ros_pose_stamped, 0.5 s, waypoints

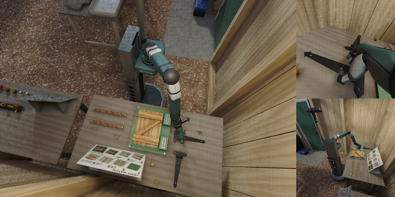R 485 -484 874, 50 4 -87, 8 -100 0, 30, tips 16 16 113, 16 77 109, 7 44 73. Base. Camera 268 -759 2198, -11 37 -92, 96 27 -1
pose: {position: {x: 0.4847, y: -0.4837, z: 0.8743}, orientation: {x: -0.965, y: -0.039, z: -0.259, w: 0.011}}
gripper: {position: 0.0295}
thumb: {thumb_x: 0.0161, thumb_y: 0.0158, thumb_z: 0.1132}
index: {index_x: 0.0160, index_y: 0.0766, index_z: 0.1087}
middle: {middle_x: 0.0065, middle_y: 0.0440, middle_z: 0.0733}
base: {forward: 0.0000, left: 0.0000, turn_left: 0.000}

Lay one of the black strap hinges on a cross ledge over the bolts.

pose: {position: {x: 0.4836, y: -0.4837, z: 0.8593}, orientation: {x: -0.965, y: -0.039, z: -0.258, w: 0.010}}
gripper: {position: 0.0309}
thumb: {thumb_x: 0.0161, thumb_y: 0.0154, thumb_z: 0.1079}
index: {index_x: 0.0164, index_y: 0.0784, index_z: 0.1069}
middle: {middle_x: 0.0065, middle_y: 0.0440, middle_z: 0.0738}
base: {forward: -0.0001, left: 0.0000, turn_left: 0.000}
